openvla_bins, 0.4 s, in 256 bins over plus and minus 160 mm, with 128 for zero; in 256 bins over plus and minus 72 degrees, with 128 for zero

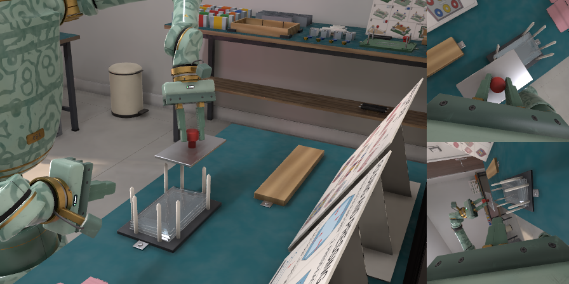R -185 80 866, 44 -5 89, -16 98 13, 0. L -47 -14 1110, 9 100 1, -96 9 -26, 29. Base. Camera 583, 2 -91 -41

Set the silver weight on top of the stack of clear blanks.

127 127 127 128 128 128 0 108 156 67 128 128 128 44 128 128 128
